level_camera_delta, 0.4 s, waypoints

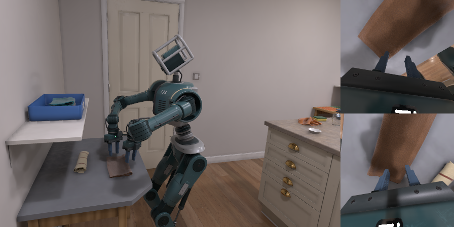R -327 596 1349, 4 99 -11, -57 -7 -82, 43. L -210 597 1259, -12 99 0, 56 7 83, 44. Base. Camera 1426, 1 24 97, 100 -4 0

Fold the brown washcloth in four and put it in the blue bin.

R478510458503447492504 L479509527510448503504 B500500500
